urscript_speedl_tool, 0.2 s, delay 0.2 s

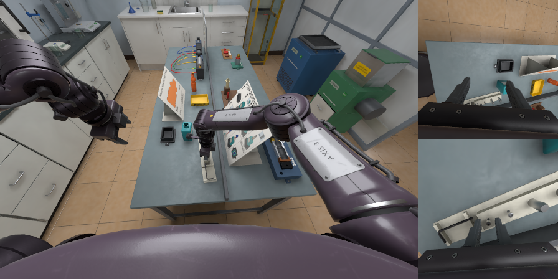R -12 670 386, 0 100 0, 17 0 99, 26. L -302 387 320, -5 94 34, 0 -34 94, 70. Base. Head 0 53. Camera 720, 0 80 59, 100 0 0

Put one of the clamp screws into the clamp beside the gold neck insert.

speedl(in_tool([0.000, 0.000, 0.000, 0.00, 0.00, 0.00]), a=5) # right
rq_move(250) # right
speedl(in_tool([0.001, -0.003, -0.002, 0.01, -0.01, 0.00]), a=5) # left
rq_move(186) # left
set_base([0.000, 0.000, 0.00])
set_head([0.00, 0.00])
